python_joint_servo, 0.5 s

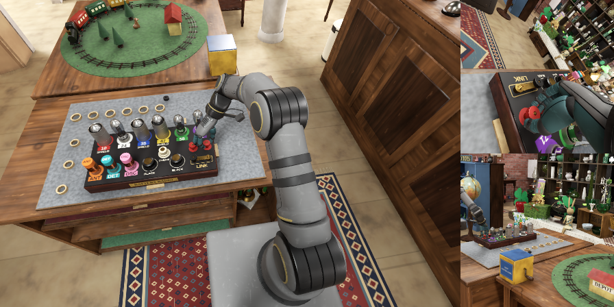R joints -4 51 7 75 31 71 -124, 491 159 84, 0 0 -100, -47 88 -1, 20, tips 12 23 104, 18 55 105, 4 56 104. Torso joints 520. Base. Head -9 56. Camera 10 148 725, 55 -8 -83, -15 -99 0
arm.servo_j([-0.063, 0.888, 0.125, 1.306, 0.538, 1.232, -2.160])
arm.gripper.move(0.020)
arm.move_thumb(0.012, 0.023, 0.104)
arm.move_index(0.018, 0.055, 0.105)
arm.move_middle(0.004, 0.056, 0.104)
torso.move(0.520)
base.move(0.000, 0.000, 0.000)
head.move(-0.150, 0.980)

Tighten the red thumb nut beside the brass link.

arm.servo_j([-0.047, 0.520, 0.165, 1.958, 1.142, 0.338, -1.721])
arm.gripper.move(0.005)
arm.move_thumb(0.014, 0.034, 0.101)
arm.move_index(0.018, 0.050, 0.103)
arm.move_middle(0.004, 0.053, 0.103)
